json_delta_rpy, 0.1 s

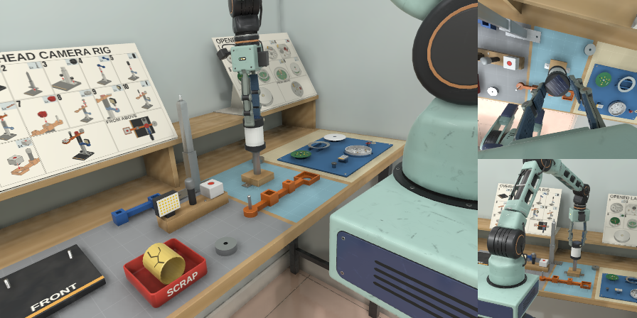R 563 -152 1046, 0 0 -100, 52 -85 0, 56. Base. Camera -57 391 1227, 74 -57 -35, -64 -77 -9

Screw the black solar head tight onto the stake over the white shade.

{"arm": {"rotation": {"roll": -0.1, "pitch": 0.2, "yaw": -11.5}, "grip": 0.35}}
